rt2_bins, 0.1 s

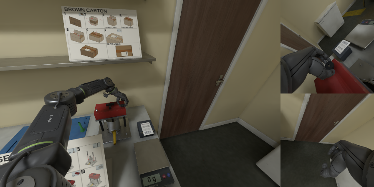R 494 -269 434, 0 0 -100, 100 0 0, 17, tips 14 19 90, 14 60 91, 5 37 63, -9 34 55, -18 33 50. L 568 451 255, -1 1 -100, -57 82 1, 25, tips 16 -21 104, 21 -58 105, 6 -59 105, -8 -33 51, -18 -33 46. Base. Head 30 31. Camera 133 45 713, 74 43 -52, 50 -87 0

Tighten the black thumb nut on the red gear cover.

0 127 128 128 128 128 128 203 128 128 128 128 128 128 128 128 128 128 128 128 128 128 128 128 128 128 129 127 165 165 128 128 128 128 128 128 128 126 128 128 128 128 128 128 128 128 128 128 128 128
